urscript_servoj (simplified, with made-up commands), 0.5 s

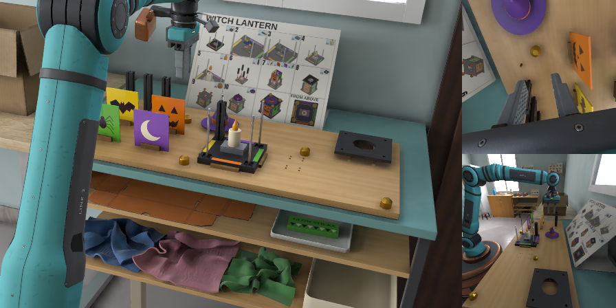R joints -7 20 78 0 82 -86, 850 99 166, 0 0 -100, -100 -6 0, 33. Camera -422 -457 607, 86 27 -44, 33 -94 7
servoj([-0.1265, 0.3449, 1.3627, -0.0041, 1.4338, -1.5052])
rq_move(177)

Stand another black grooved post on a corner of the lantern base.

servoj([-0.2010, 0.4427, 1.2488, 0.0000, 1.4450, -1.4324])
